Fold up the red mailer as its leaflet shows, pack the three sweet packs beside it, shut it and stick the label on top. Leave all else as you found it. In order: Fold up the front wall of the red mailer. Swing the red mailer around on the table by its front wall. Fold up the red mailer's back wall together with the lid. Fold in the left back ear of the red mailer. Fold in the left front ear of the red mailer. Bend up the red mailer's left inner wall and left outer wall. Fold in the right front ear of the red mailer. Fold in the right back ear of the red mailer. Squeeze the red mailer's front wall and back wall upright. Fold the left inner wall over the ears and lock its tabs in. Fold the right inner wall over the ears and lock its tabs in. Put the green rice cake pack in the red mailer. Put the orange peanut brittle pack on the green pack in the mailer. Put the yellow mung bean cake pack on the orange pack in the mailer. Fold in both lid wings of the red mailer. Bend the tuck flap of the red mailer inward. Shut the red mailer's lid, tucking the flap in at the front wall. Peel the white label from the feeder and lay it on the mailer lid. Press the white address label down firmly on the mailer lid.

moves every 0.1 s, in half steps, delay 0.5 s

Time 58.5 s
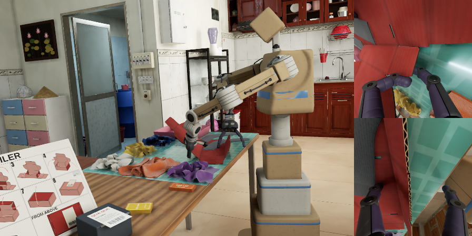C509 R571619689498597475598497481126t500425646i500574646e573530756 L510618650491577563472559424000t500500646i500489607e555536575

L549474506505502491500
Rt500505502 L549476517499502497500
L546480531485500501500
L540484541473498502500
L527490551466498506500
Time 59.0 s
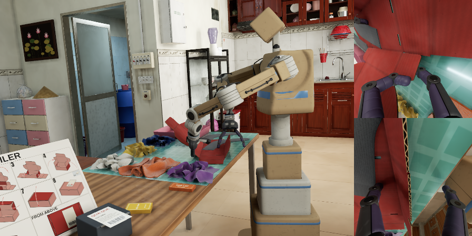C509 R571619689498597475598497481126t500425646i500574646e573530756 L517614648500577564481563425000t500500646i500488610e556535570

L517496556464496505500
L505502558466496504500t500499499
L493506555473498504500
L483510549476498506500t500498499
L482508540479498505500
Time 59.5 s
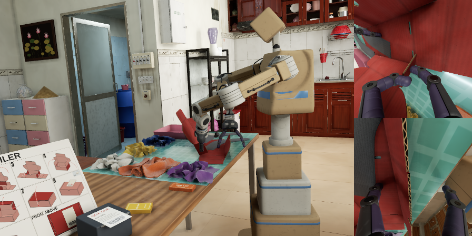C509 R571619689498597475598497481126t500425646i500574646e573530756 L527610653500582557482556419000t500501647i500489608e555533570

L499482523486498503500
L522450504e492466503
L537430489501500498500
L545426477505500493500
L550444449513500484500t500501501
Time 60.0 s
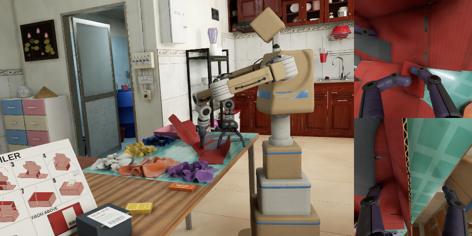C509 R571619689498597475598497481126t500425646i500574646e573529756 L527612667495595531482530406000t500500646i500489608e549528601

L555470419522498472500
L557490398529498464500
L558500390530498460500
Rt500504501 L560518395530498462500
L563540409526498467500
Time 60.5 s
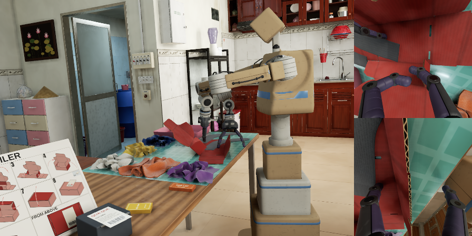C509 R571619689498597475598497481126t500425646i500574646e573530756 L533600667496596529483528405000t500499645i500489608e548522596

L561570438517500479500
L557590471509500488500
Rt500505502 L544576509e512540507
L525544535
L501512541502500501500
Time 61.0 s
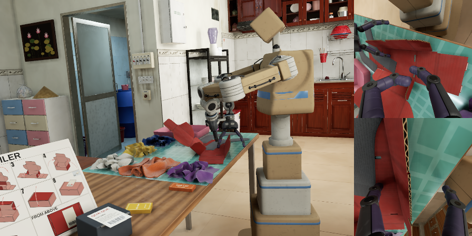C509 R571619689498597475598497481126t500425646i500574646e573530756 L548598642521584550497552414000t500500646i500489608e558528561

L480490535504498501500
Rt500506503 L461480528508498501500
L452480524509498499500
Rt500507503 L455482534497500501500
L462486547484504502500t500499499
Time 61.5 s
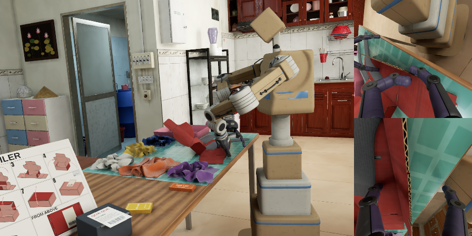C509 R571619689498597475598497481126t500425645i500574646e573530756 L560616638530577557503558419000t500500646i500489608e565539557

L477492558471508504500
L492494564463510507500t500498498
L509498564460508508500
L523502556465508508500t500498499
L536506546472508506500
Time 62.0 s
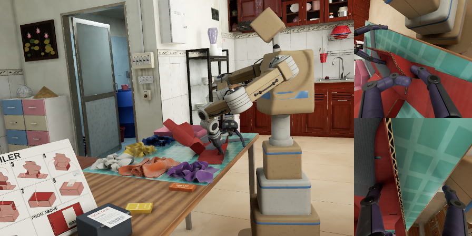C509 R571619689498597475598497481126t500425646i500574646e573530756 L550612646529576558503560420000t500501647i500489608e558537567

L541504538476506506500e495486580
L521478519484502502500t500499500e492464548
L496448500e489446513
L478434481499500502500e488438482
L471434463500502506500e490440466
